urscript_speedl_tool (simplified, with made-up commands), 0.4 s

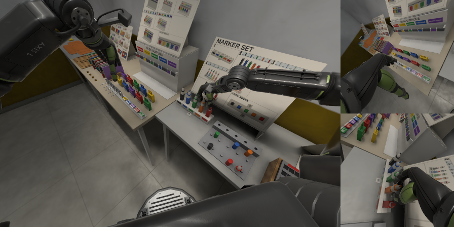R 175 413 438, 1 100 -1, -44 1 90, 27, tips 14 26 124, 24 68 125, 7 68 125, -10 39 65, -21 39 59. L -212 224 420, 0 100 0, 21 0 -98, 96, tips 15 12 123, 21 -106 124, 4 -106 125, -13 -107 122, -28 -104 102. Base. Camera 524, 0 75 66, 100 0 0

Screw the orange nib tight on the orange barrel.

right: speedl(in_tool([-0.003, 0.001, 0.000, 0.01, -0.01, -1.31]), a=5)
right: rq_move(183)
right: set_thumb([0.000, 0.000, 0.000])
right: set_index([0.000, 0.000, 0.000])
right: set_middle([0.000, 0.000, 0.000])
right: set_ring([0.000, 0.000, 0.000])
right: set_little([0.000, 0.000, 0.000])
left: speedl(in_tool([0.000, 0.000, 0.000, 0.00, 0.00, 0.00]), a=5)
left: rq_move(0)
left: set_thumb([0.000, 0.000, 0.000])
left: set_index([0.000, 0.000, 0.000])
left: set_middle([0.000, 0.000, 0.000])
left: set_ring([0.000, 0.000, 0.000])
left: set_little([0.000, 0.000, 0.000])
set_base([0.000, 0.000, 0.000])
